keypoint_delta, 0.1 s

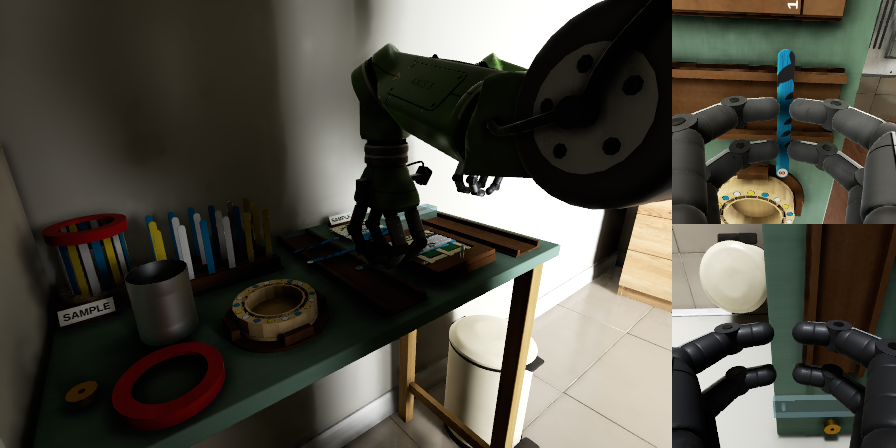R 322 209 776, 0 100 0, -83 0 -55, 12, tips 18 -14 131, 18 14 130, -18 14 131, -18 -14 130. L 66 229 478, 0 100 1, 56 1 -83, 6, tips 18 11 130, 18 -11 130, -18 -11 131, -18 11 131. Base. Camera 280, -1 33 95, 100 4 0

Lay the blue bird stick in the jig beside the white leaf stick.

R500500500496501497504501502t500501499i500499500m500500500r500501500 L531487520493499510500499501t500498499i500504498m500505498r500495497 B500500500
